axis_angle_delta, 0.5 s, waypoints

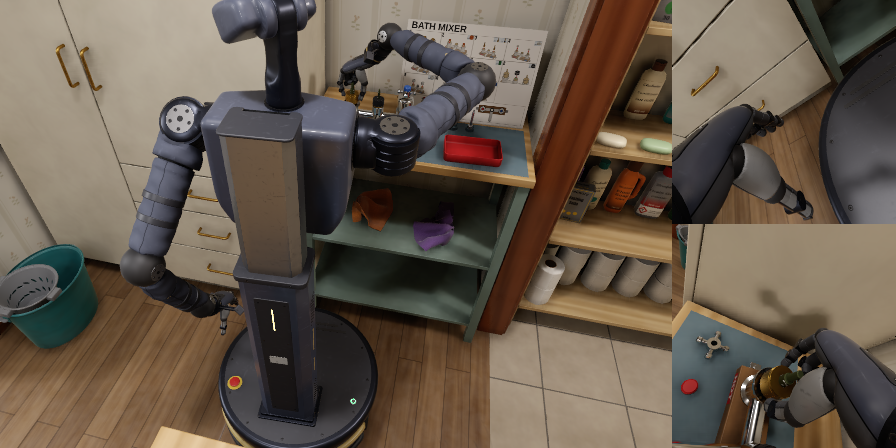R 571 -79 973, 0 0 -100, 32 95 -1, 29, tips 16 17 125, 16 77 125, 7 45 63, -10 43 56, -22 42 50. L 68 242 409, 0 0 -100, -100 0 0, 96, tips 15 12 123, 21 -106 124, 4 -106 125, -13 -107 122, -28 -104 102. Base. Camera -770 -228 1673, 72 10 -68, 16 -99 1

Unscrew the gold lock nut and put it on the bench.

right rotation: 0.00 0.00 -1.00 46.9; thumb: 0.0 0.0 0.0; index: 0.0 0.0 0.0; middle: 0.0 -0.1 0.1; ring: 0.0 0.0 0.0; little: 0.1 -0.1 0.1
left position: 0.0 0.0 0.0
base: 0.0 0.0 0.0
